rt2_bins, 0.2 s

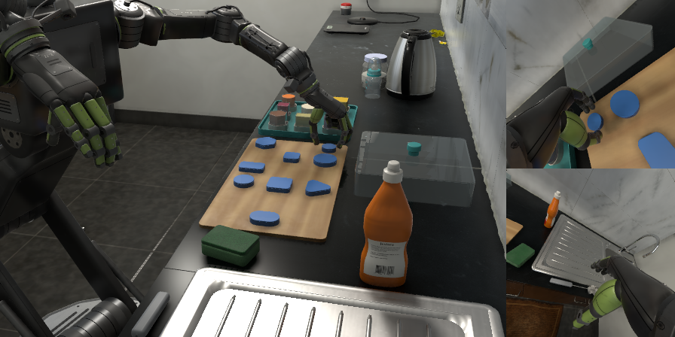R 451 -330 290, 0 0 -100, 100 0 0, 96, tips 15 -12 123, 21 106 124, 4 106 125, -13 107 122, -28 104 102. L 521 413 35, -1 0 -100, -96 -28 1, 43, tips 15 -18 124, 24 -76 125, 6 -76 126, -10 -40 66, -21 -39 60. Base. Camera 1033 -844 602, -46 78 -43, 87 50 -1

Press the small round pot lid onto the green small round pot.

0 128 128 128 128 128 128 0 128 128 128 128 128 128 128 128 128 128 128 128 128 128 128 128 127 121 128 128 128 139 128 128 128 128 128 128 128 128 128 128 128 128 128 128 128 128 128 128
